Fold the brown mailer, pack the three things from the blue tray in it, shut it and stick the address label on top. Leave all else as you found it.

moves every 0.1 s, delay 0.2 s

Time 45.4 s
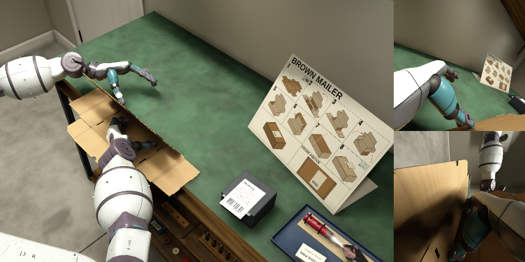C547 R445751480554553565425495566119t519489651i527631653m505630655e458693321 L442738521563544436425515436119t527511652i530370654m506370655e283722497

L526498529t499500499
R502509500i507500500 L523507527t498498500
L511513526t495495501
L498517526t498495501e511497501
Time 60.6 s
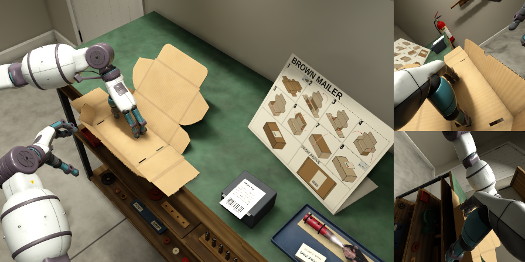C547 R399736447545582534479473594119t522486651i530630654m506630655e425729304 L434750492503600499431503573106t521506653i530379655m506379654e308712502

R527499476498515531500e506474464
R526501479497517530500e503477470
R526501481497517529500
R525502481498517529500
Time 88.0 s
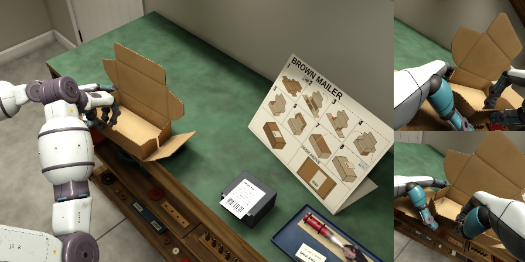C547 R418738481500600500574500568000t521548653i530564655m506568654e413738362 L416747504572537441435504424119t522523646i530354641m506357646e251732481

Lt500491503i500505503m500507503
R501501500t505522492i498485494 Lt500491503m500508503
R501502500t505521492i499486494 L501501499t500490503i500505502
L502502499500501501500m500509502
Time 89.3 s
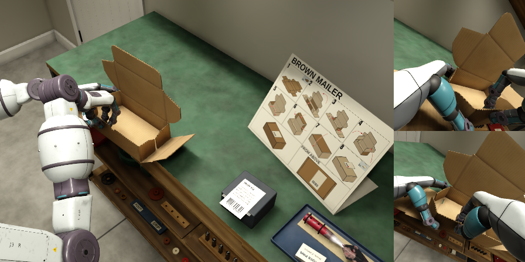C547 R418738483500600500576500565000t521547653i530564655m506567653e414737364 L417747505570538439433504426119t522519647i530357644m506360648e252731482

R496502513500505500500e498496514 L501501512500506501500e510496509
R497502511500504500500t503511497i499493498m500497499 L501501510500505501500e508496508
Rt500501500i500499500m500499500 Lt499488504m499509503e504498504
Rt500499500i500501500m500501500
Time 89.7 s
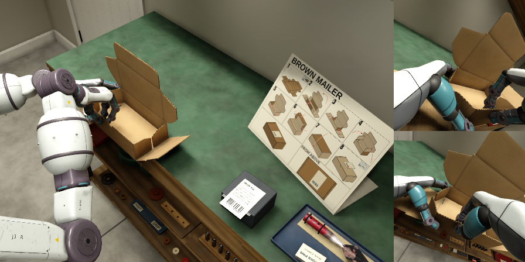C547 R416738487500600500580500560000t521547653i530564655m506567653e414734369 L417747510564538433427504432119t522519647i530357644m506360648e257730485

hold
Rt501500500m500502500
Rt501500500i500501500m500502500
Rt501496500i500507501m500505500
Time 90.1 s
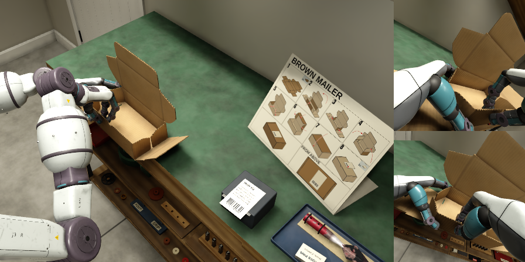C547 R416738488500600500581500559002t521545653i530565655m506568654e414734371 L417747511563538433426504433119t522519647i530357644m506360649e258730485

Rt501492499i500515501m500508500
Rt500492499i500511499 Li500504501
Rt500497500i500505499m500504501
Rt500501500
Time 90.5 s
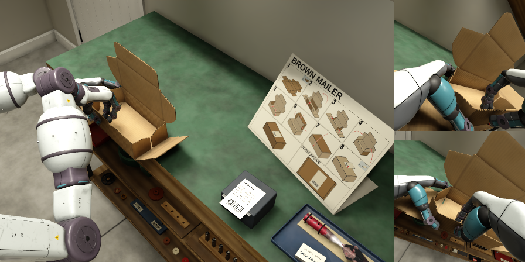C547 R416739489500600500581500559015t522539653i530575656m506575654e414734371 L417747511563538433426504433119t522520647i530357644m506360649e258730486

Lt500486503i500504502m499510502
R500493500i499500500
R500477501e514486509
R500466502500497497500t500502500i500498500m500497500e533472510
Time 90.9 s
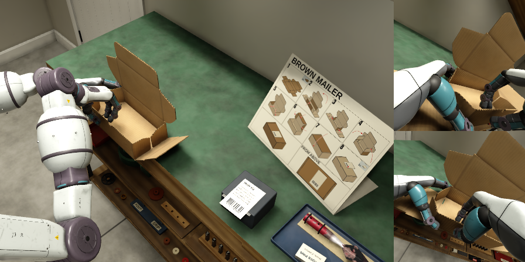C547 R416738488500600500581500559018t522539653i530577655m506577655e414734371 L417747511563538433426504433119t522519647i530358644m506360649e258730486

R502466502499489492500m500499500e538468506
R501474502498480488500t500507498i500494498m500498499e532474499
R500480504498474485500t500501501i500499500m500499500e529477493
R500485504498472484500t500501500i500498500e528478488
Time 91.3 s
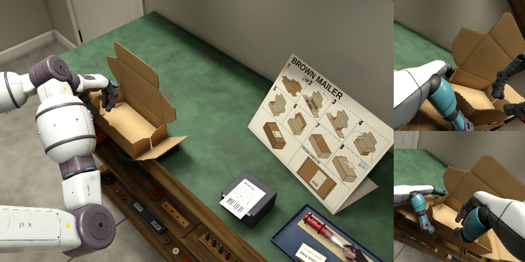C547 R416725489508600500574494567014t522540653i530575655m506575654e424725374 L417747511564538433426504433119t522519647i530357644m506360649e258730485

R501486503498471483500t500504499i500496499m500497499e527478485
R502487504498471483500t500499500i500501500m500499500e527477483
R504488506499471482500m500501500
R506490508499471481500
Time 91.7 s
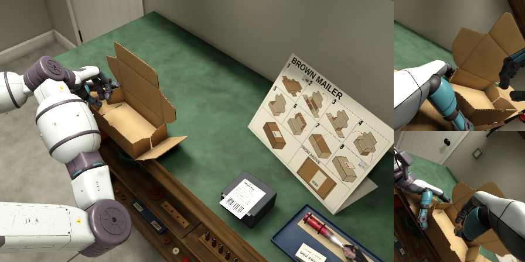C547 R417718491533594505537483591007t522544652i530571654m506573654e436715370 L417747511564538433426504433119t522519647i530357644m506360649e258730485

R508492511499472481500
R510493512499472481500
R512494512499472481500
R513493512499472480500e524468483
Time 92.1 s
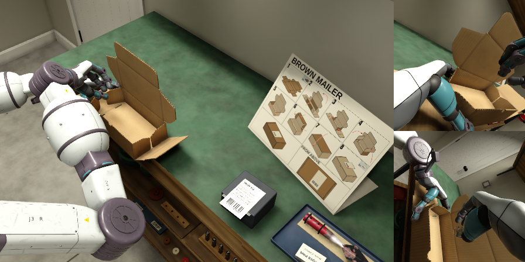C547 R421713496554582521491481598012t522542653i530574654m506575654e447705364 L417747511564538433426504433119t522519647i530357644m506360649e258730485

R513493512500472480500e524464484 Li499503502
R515494514500473482500e521464487 Lt499486505
R520495518499477485500
R525496522499483489500
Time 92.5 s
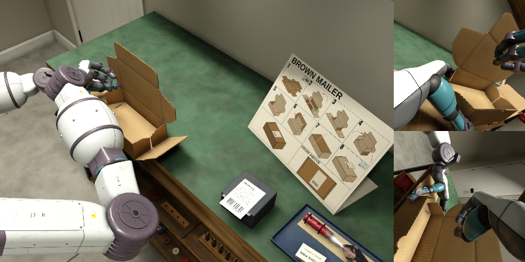C547 R426710502563564544449492586013t522541653i530574654m506575654e457692357 L417747511564538433426504433119t522519647i530357644m506360649e258730485

R529498526
R531500528500497499500
R531500529
R526500523m500500501
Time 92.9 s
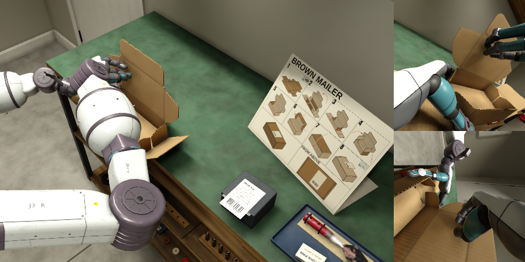C547 R437708512562556556433500574013t522541653i530574654m506575654e462680358 L417746511563538433426504433119t523519648i530356644m506360649e258730486

R514500512 L500502500t497485504i501506503
R498500493
R484497469 Lt495484504
R478496452500500501500e507504462
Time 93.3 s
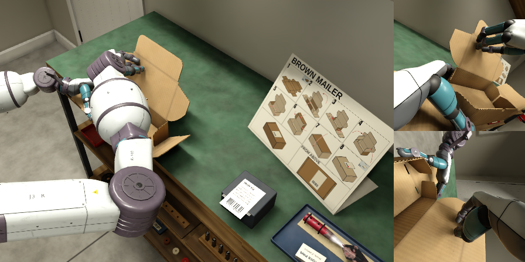C547 R445708519561556556432500574012t522541653i530574654m506574654e462676363 L417746511563538433426503433119t524520648i530354643m506359649e258730486

R479495445499500502500
R489496445498500504500
R504498445496500506500
R519500446494499509500
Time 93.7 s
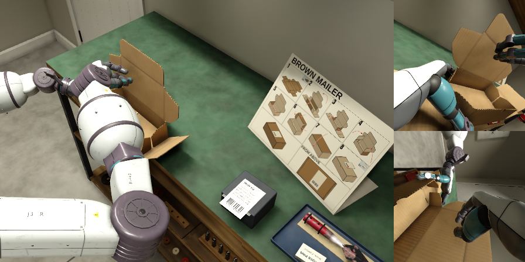C547 R436706499560557556432500573012t522541653i530574654m506574655e464677349 L417746511564538433426504433119t522519648i530356644m506359649e258730486

R530500448493499512500
R536502451493499514500
R538502452493499514500
R539501453493499513500 Lt499492502i500503501m500506502
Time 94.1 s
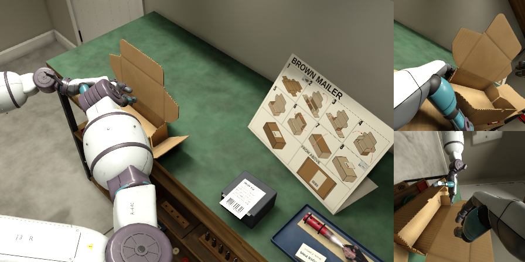C547 R444706476551569552431496573013t522541653i530574654m506574655e468669325 L417746511564538433426504433119t521519648i530356644m506359649e258730486

R539501452492499513500 Lt500499500i500501500m500501500
R538501452492499513500 Lt500501500i500499500m500500499
R538502453492499513500e492488466 Li500499499m500499499
R539503453493499514500e491492470 Lt499500500i500499499
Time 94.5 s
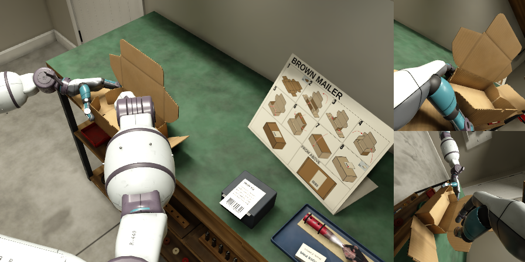C547 R460707455536582545431490572013t522541653i530574654m506574655e467658304 L417747511564538433426504433119t522520647i530356644m507358649e258730486

R539504453493499514500 Lt502500499i500499499m500499499
R540513459494499515500 Lt499501498i500497498m499498498
R540528472496498518500 Lt499501498i500498498m499498498
R539541487498497520500 Lt501501499m499498498
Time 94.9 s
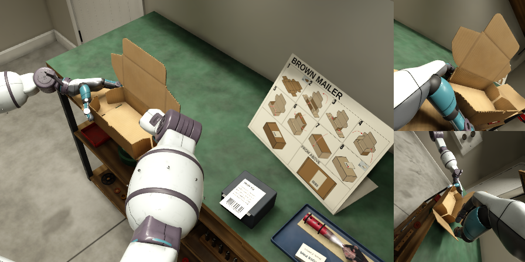C547 R475708435518591538432484572013t522541653i530574654m506574655e463655290 L417747511563538432426503433119t523523646i530353642m507356647e258730486

R535550502500496519500e506531535 Lt500499500
R527553512503497517500e506535543 Lt498498500
R518552516504497516500e502538545 Lt496497500m500501501
R508548516506498514500e498538540
